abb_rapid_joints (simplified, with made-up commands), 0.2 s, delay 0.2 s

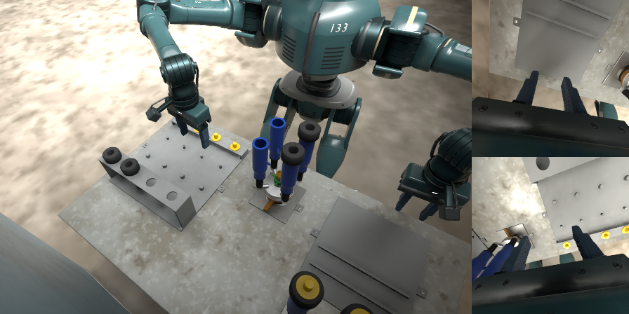R joints 110 40 -105 96 -74 87 -116, 479 -188 998, -1 0 -100, -19 -98 0, 72. L joints 101 74 -99 108 -87 90 -147, 416 367 950, 1 0 -100, -4 -100 0, 40. Torso joints 362. Base. Camera 868 186 1537, -54 -34 -77, -48 88 -5
T_ROB_R: MoveAbsJ [110.1,40.3,-105.3,95.6,-74.4,87.1,-116.4], v10, fine, tool0;
T_ROB_R: g_MoveTo 71.7;
T_ROB_L: MoveAbsJ [100.7,73.6,-98.7,108.4,-87.0,90.0,-147.4], v10, fine, tool0;
T_ROB_L: g_MoveTo 39.9;
Set_torso [361.9];
Set_base [0.0,0.0,0.0];

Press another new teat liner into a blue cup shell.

T_ROB_R: MoveAbsJ [106.0,46.5,-107.0,84.9,-78.4,86.3,-130.9], v300, fine, tool0;
T_ROB_R: g_MoveTo 74.7;
Set_base [-0.1,0.0,0.0];
